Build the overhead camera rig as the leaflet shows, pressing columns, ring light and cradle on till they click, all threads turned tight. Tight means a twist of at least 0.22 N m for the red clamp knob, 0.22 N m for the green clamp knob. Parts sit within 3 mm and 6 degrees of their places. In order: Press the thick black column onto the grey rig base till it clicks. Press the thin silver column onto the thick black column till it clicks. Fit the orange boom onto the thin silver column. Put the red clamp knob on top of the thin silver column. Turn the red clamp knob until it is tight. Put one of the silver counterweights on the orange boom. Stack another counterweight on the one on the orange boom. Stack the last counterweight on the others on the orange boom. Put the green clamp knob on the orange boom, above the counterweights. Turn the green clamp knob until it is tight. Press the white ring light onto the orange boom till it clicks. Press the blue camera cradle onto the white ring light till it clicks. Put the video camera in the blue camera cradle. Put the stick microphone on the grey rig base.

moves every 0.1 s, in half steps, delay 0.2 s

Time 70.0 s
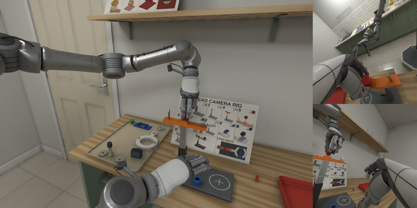C523 R523599354548566557576436511104t509490633i525612635m506613635r489613631e417594262 L529577412499600501479499598036t514477634i526425636m507425635r489454560e444540457

L496496499499400497500t500499500i500499500m500499500r500501506
L497496497499400497500m500501500r500501506
L497498497499400497500e484538499
L498498495499400497500r500501503
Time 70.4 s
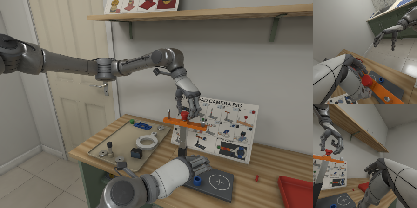C523 R523599354548566557576436511104t509490633i525612635m506613635r489613631e417594262 L529577412499600501424499565042t514478634i525420635m507420635r489456567e433546466

L499498496501400498500t500498500m500501500
L499496496501400498500t501495500i500504500m500505500r500500501
L499496497501400498500
L499496497502400501500t501496500i500504500m500505500
